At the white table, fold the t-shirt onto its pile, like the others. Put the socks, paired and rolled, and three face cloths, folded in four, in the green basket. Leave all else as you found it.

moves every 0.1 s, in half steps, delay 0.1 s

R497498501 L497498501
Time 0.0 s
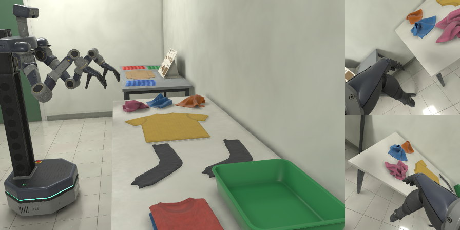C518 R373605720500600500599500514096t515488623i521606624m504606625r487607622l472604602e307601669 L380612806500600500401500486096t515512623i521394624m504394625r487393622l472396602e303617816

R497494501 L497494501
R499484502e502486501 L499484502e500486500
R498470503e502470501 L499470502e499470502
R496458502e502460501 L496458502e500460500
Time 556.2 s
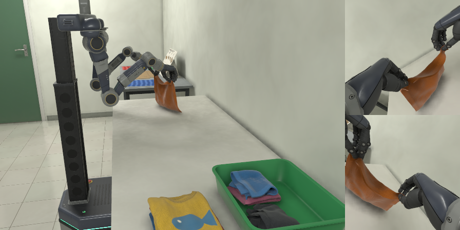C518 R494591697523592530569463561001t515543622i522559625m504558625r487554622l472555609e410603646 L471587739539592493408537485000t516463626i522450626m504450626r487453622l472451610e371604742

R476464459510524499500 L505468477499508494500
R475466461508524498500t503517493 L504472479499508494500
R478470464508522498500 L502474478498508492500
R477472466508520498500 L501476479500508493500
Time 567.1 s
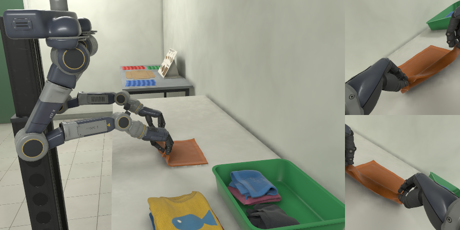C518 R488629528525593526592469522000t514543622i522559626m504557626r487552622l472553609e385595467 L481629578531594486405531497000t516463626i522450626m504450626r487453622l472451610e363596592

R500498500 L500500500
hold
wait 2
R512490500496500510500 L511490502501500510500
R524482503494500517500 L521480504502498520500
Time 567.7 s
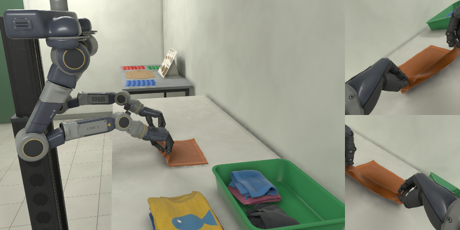C518 R488629528524594525593470522000t515543622i522559626m504557626r487552622l472553609e385595467 L482629578530594486405530498000t516463626i522450626m504450626r487453622l472451610e364596592

R529480507493498522500 L526478504502496523500
R530482505493498522500 L526480504502498523500
R536482506493498522500 L535482505502500523500
R543486506492500523500 L543486506501500524500
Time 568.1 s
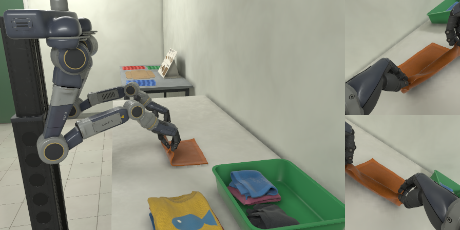C518 R495625529508598520596487524000t514542623i522558626m504557626r487552622l472553609e398601474 L487625579514598487401513496000t516463626i522450625m504451626r487453622l472451610e378602590

R548486507492500523500t503520491 L548488510500500526500
R548490510494500525500 L548490510500500526500
R548504507494500525500 L548504507498500525500
R546518506493500526500 L546518506498500525500
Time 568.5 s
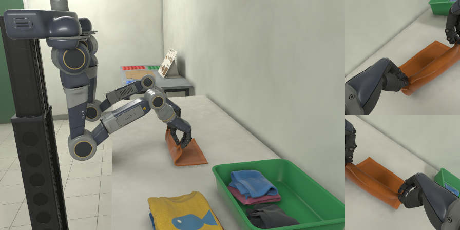C518 R505623531490598516597506525000t514542623i522558625m504557626r487552622l472553609e418605487 L498623580494599487400494496000t516463626i522450625m504451626r487453622l472451610e402605589

R545524507493500526500 L545524507500500526500m501509496
R543526506494500525500 L545526507500500526500
R536526506494500520500 L536526506500500522500
R530526505495500516500 L528528504499500516500
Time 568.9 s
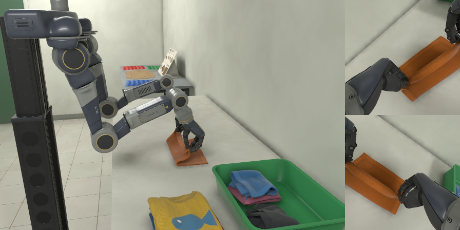C518 R515629532470595511593527524000t514542623i522558625m504556626r487552622l472553609e435602496 L507629582474596486404473497000t516463626i522450625m505451626r487453622l472451610e421601588

R524528503496502514500e537484524 L524528503500500514500
R521530504497502512500 L524528503500498514500t502467486
R518532505496500510500 L519532503500500512500
R513532501497500508500 L513532501500500507500
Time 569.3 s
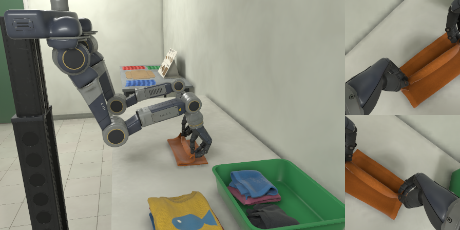C518 R520635533460591508590538523000t514541623i522558625m504556625r487552622l472553609e444598501 L513635583463592486408462496000t516463626i522451625m505451626r487453622l472451610e432597588

R504520500i498486495r500499499 L504520500
R500504500500500500500 L498504499500500500500
hold
Rl500499500
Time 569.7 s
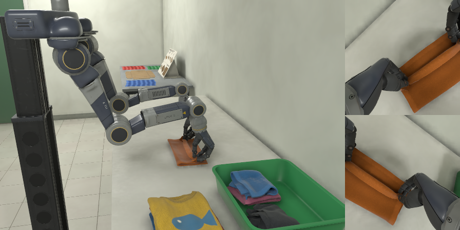C518 R521639533457590507589540523001t514541623i521557625m504556625r487551621l472553609e447597501 L514639583460591486409459497000t516463626i522451625m505451626r487453622l472451610e434596589

R498500499t504522490
Ri499486494
hold
hold
R497500498
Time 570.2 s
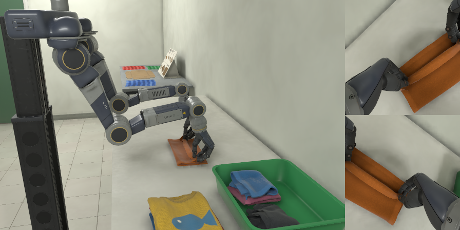C518 R522639533457590507589540523000t514541623i521557625m504556625r487551621l472552609e447597501 L514639583460591486409459497000t516463626i522451625m505451626r487453622l472451610e434596589

hold
hold
hold
R503498502 L509500501
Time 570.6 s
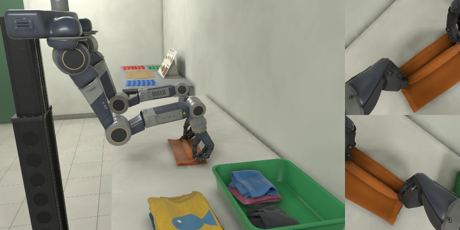C518 R521639533457590507589540523000t514541623i521557625m504556625r487551621l472552609e447597501 L514639583460591486409459497000t516463626i522451625m505451626r487453622l472451610e434596589

R506496502 L519500503
R504498500 L515498502
hold
hold
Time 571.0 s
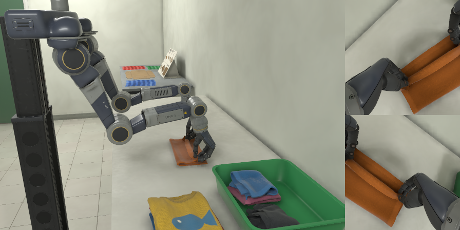C518 R523639533457590507589540523000t514541623i521557625m504556625r487551621l472552609e448596502 L517639583460591486409459497000t516463626i522451625m505451626r487453622l472451610e437595589

hold
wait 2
R497498501
hold
hold
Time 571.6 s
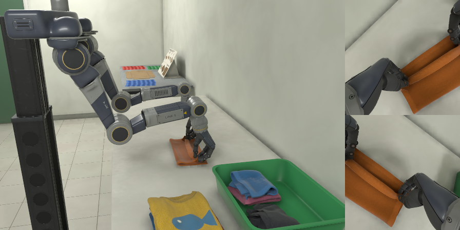C518 R523639533457590507589540523000t514541623i521557625m504556625r487551621l472552609e448596502 L517639583460591486409459497000t516463626i522451625m505451626r487453622l472451610e437595589

hold
R498498499t504518492i500488495m500495497r500502501l500502500 Lt502471488i498512495m500506496r500498500l499498500
R500496500t502503498i500499499m500504499r500510501l499507501 L500498500t500489495i499495501m499494499r500492500l498490501
Rt501485501i500512500m500514500r500518501l499520501 Lt499510498i500483501m499477501r500481501l499477501
R500498500t501478502i500516500m500515500r500521500l499520500 L501496498t499519499i500481500m500477500r500479500l501477500
R501496498t501478501i500516500m500513500r500513499l501515499 Lt499522500i500479498m500483499r501486500
